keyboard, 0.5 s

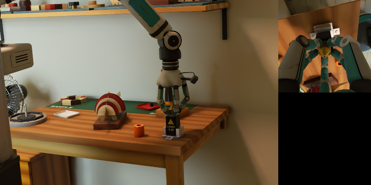R 98 410 1629, 0 100 0, -100 0 4, 28, tips 0 -22 147, 21 -7 146, 13 18 146, -13 18 147, -22 -7 146. Base. Camera 510, -1 20 98, 100 6 0

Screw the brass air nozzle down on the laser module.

> r1 e51 x19 thumb 0 9 -5 index -11 4 -6 middle -7 -10 -6 ring 7 -11 -7 little 11 3 -6
